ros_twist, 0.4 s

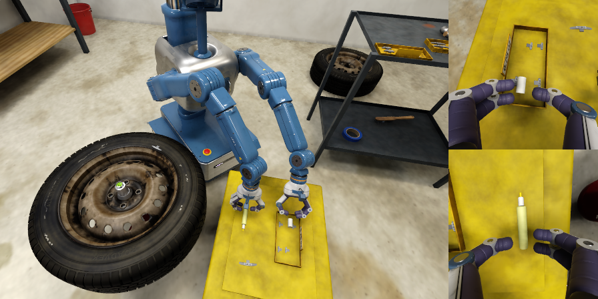R 647 -162 384, 12 -11 -99, -71 -70 -1, 29, tips 0 -24 129, 12 23 131, -12 23 131. L 772 -33 396, 44 -37 -82, -66 -76 -1, 25, tips 0 22 129, 12 -21 131, -12 -20 131. Camera 914 -479 1239, -52 38 -77, 56 83 3

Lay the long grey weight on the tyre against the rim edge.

right_twist: {linear: {x: 0.000, y: 0.000, z: 0.000}, angular: {x: 0.00, y: 0.00, z: 0.00}}
right_gripper: {position: 0.029}
right_thumb: {thumb_x: 0.000, thumb_y: 0.000, thumb_z: 0.000}
right_index: {index_x: 0.000, index_y: 0.000, index_z: 0.000}
right_middle: {middle_x: 0.000, middle_y: 0.000, middle_z: 0.000}
left_twist: {linear: {x: -0.004, y: 0.002, z: 0.017}, angular: {x: 0.00, y: 0.00, z: 0.00}}
left_gripper: {position: 0.025}
left_thumb: {thumb_x: 0.000, thumb_y: 0.000, thumb_z: 0.000}
left_index: {index_x: 0.000, index_y: 0.000, index_z: 0.000}
left_middle: {middle_x: 0.000, middle_y: 0.000, middle_z: 0.000}
